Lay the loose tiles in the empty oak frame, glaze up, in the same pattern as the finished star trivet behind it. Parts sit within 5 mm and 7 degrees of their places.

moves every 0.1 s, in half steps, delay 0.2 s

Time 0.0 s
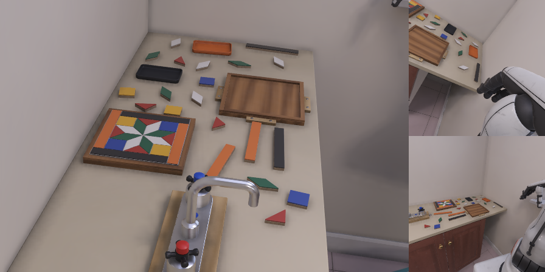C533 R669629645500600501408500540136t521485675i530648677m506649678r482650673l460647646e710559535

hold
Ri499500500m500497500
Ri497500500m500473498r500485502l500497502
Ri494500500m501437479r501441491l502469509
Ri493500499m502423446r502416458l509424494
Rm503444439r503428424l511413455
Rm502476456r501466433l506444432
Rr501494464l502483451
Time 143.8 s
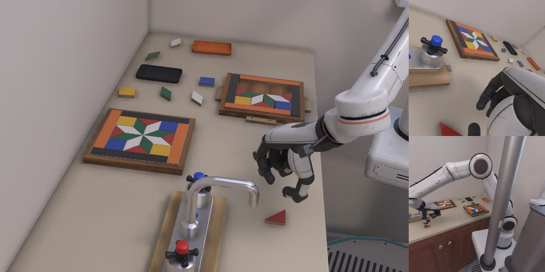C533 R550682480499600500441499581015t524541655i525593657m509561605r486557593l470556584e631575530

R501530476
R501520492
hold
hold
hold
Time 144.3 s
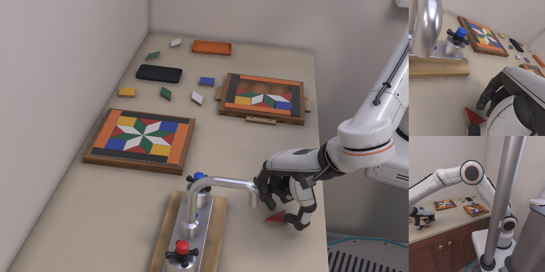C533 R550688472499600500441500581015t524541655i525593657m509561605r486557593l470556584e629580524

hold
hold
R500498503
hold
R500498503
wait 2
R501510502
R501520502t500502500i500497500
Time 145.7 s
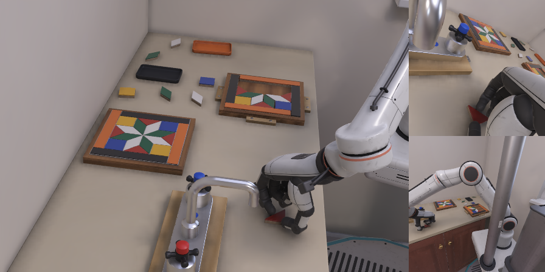C533 R550691472499600499441500581010t524544655i525589657m509561605r486557593l470556584e628580524

Rt501504497i501495497m500500495r500500496l501500496
Ri501495498r500500496
R500496503t500506498i501494498m500500495r500500496l501501496
R500490503m500500496r500500496l501501496
R501482504m500500496r500500496
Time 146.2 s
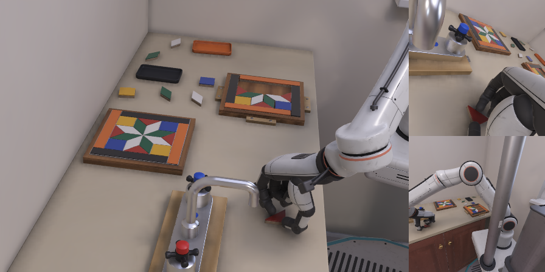C533 R550691472499600499441500581010t525543654i525588656m509561600r486557589l470556580e628580524

R501468517500502500500m500500496r500501496l500501497
R502456537500506500500m500500496r499501496l500501497
R504456570500510500500m500500496r499501496l500501497
R504464596500514500500m500500496r499501496l500501497
R505474608502518499500
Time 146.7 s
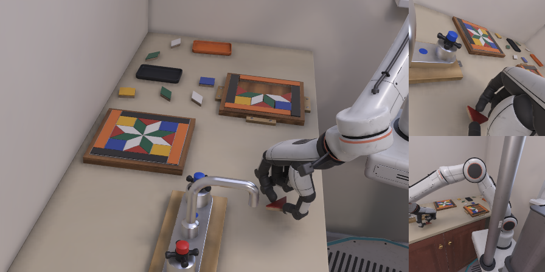C533 R550683480499600499444500583010t524543655i525588657m509562593r486558583l470558575e631575530

R505482608502518499500m500502498r500502498l500501498
R504488611502518499500
R506490613502518499500
R506492613503518500500m500501499r499502499
R506492613503518500500
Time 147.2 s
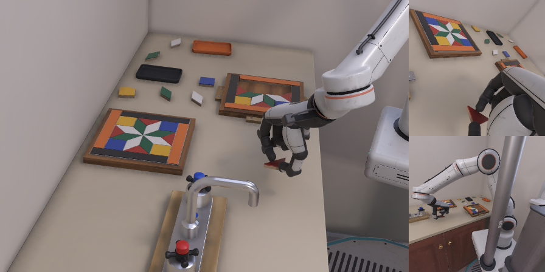C533 R551678509499600498458501591011t524543655i525588657m509563590r486560580l469559572e637566546

R506494613503518500500
R504496611503516500500
R504498611503516500500
R504498611503518500500
R505498608503518500500
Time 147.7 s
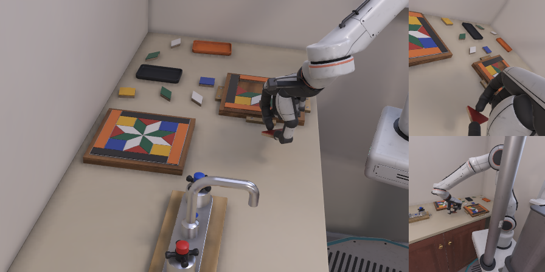C533 R553677542499600498474502597012t524543655i525588657m509564589r485561579l469559572e643562558

R506500613503518500500
R506500613503518500500
R504500611503518500500
R506502613503518500500
R504502611503518500500
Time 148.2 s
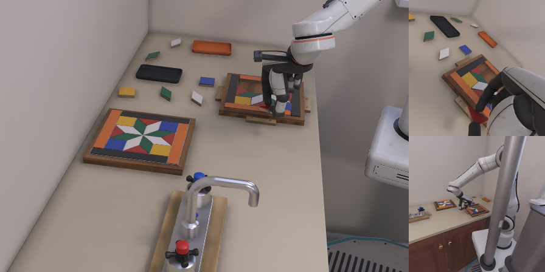C533 R554677569499600498488502599012t524543655i525588657m509564589r485561579l469559572e648560566

R506504613504518499500
R504506611503518500500
R506508613503518500500
R504510611504516502500
R504514598504514502500
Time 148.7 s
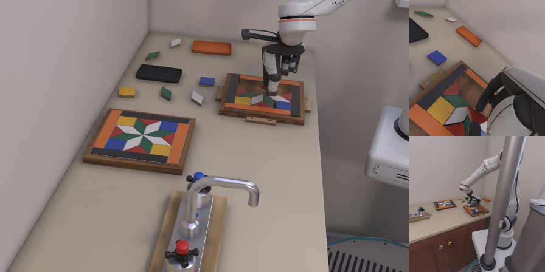C533 R555679601499600498506502600012t524543655i525588657m509564589r485561579l469559572e647560570

R504518586503514500500
R502520561504510499500
R500520537506506501500
R500514516
hold
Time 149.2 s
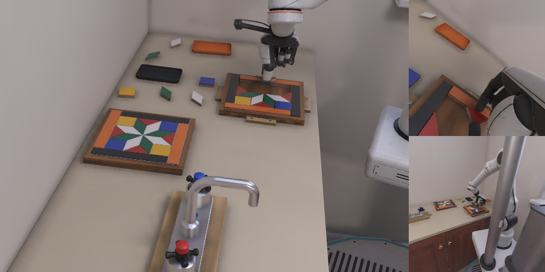C533 R556684618499600500515501599012t524543655i525588657m509564589r485561579l469559572e641561573

hold
hold
hold
hold
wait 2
R503502500500504500500
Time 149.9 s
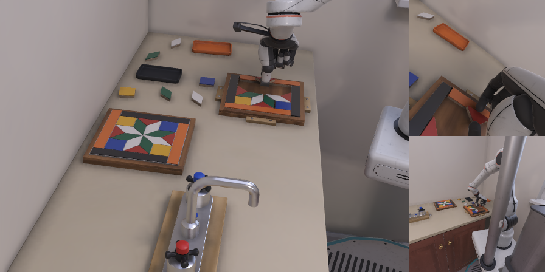C533 R556684619499600501515500599012t524543655i525588657m509564589r485561579l469559572e640562574

R503506500500506503500
R503510500
R503510500
R503508503
R501502504t501504499i501495498
Rt500501499i500498499
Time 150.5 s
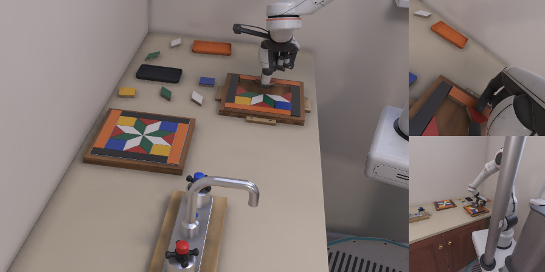C533 R556687618498600500518500598012t524543655i525588657m509564589r485561579l469559572e639562574

R501498502t500499500i500501500
Rt500499500i500502500
Rt500498500i500503500
Ri500504500m500499505r500498503l501498503
Ri499503500m500499508r501496505l500498505
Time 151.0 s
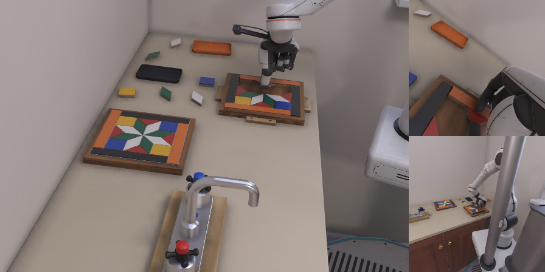C533 R556687619498600500518500598014t525542655i525590656m509564589r485561579l469559572e639562574

Rm500499508r500497509l501496506
Rm500500509r500499506l501498507
Rm500499508r500500504l501500505
Rr500500503l501501504
Rm500500503r500500503l501500503
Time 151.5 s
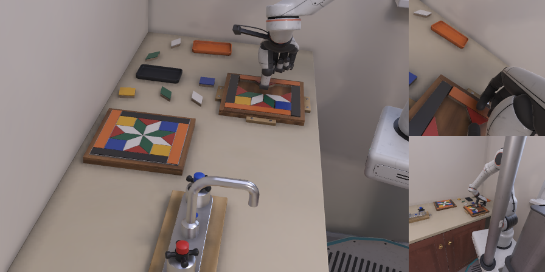C533 R556687619498600500518500598016t524540654i524593656m509563600r486558588l469555580e639562574

Rm500500502r500500503
Rr500500503l500500502
R501490502l500500501
R500478500t500497500i500503500
R488466502t499492500i499508500
